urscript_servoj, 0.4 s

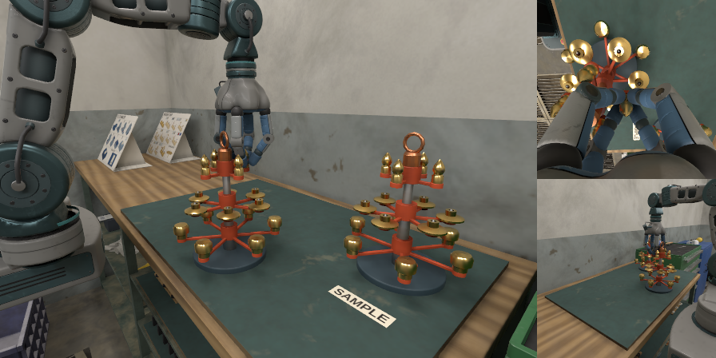R joints 85 -74 8 90 2 82 36, 429 -236 221, 0 0 -100, 67 -74 0, 13, tips 0 -16 157, 15 0 158, 0 16 157, -17 0 157. Torso joints 580. Base. Camera 87 -739 339, 61 75 -26, 78 -63 -1
servoj([1.4848, -1.2961, 0.1432, 1.5652, 0.0272, 1.4318, 0.6230])
rq_move(234)
set_thumb([0.000, -0.016, 0.157])
set_index([0.015, 0.000, 0.158])
set_middle([0.000, 0.016, 0.157])
set_ring([-0.017, 0.000, 0.157])
set_torso([0.580])
set_base([0.000, 0.000, 0.0000])

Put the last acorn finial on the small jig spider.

rq_move(212)
set_thumb([0.000, -0.023, 0.157])
set_index([0.024, 0.000, 0.158])
set_middle([0.000, 0.023, 0.157])
set_ring([-0.023, 0.000, 0.157])
set_base([0.000, 0.000, -0.0003])
